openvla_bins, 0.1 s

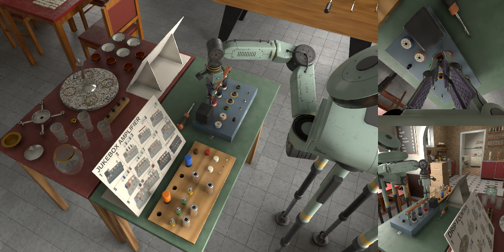R 110 -164 1417, 2 61 80, -42 -72 55, 8. Base. Camera 1189, -2 -61 -79

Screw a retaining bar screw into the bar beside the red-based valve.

127 127 129 127 100 92 34 128 128 128
